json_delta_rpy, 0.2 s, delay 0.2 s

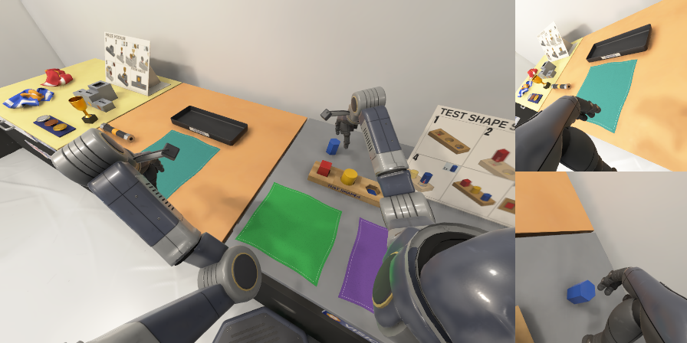R 592 -511 117, -9 -19 -98, 95 -32 -2, 71, tips 15 4 125, 24 89 125, 6 90 125, -10 40 66, -22 39 59. L 499 138 176, 0 0 -100, -100 0 0, 96, tips 15 12 123, 21 -106 124, 4 -106 125, -13 -107 122, -28 -104 102. Base. Camera 109 -25 588, 64 -19 -74, -29 -96 0

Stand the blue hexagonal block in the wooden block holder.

{"right": {"position": {"x": 11.1, "y": -3.1, "z": 0.3}, "rotation": {"roll": 2.7, "pitch": -0.6, "yaw": 1.1}}}
